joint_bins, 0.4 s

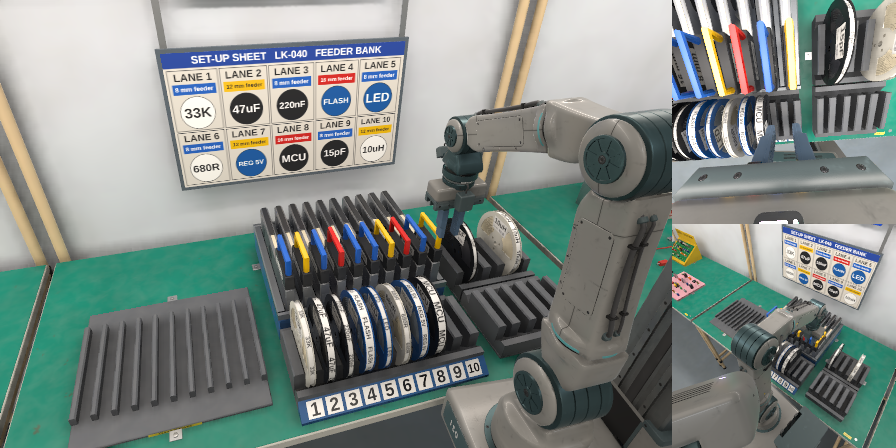R joints 86 1 3 115 0 64 0, 102 -372 249, 0 0 -100, -99 -11 0, 24. Torso joints 492. Base. Camera 507 362 827, -17 -80 -58, -98 19 3

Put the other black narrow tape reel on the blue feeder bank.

159 166 133 96 125 122 102 55 128 128 128 128
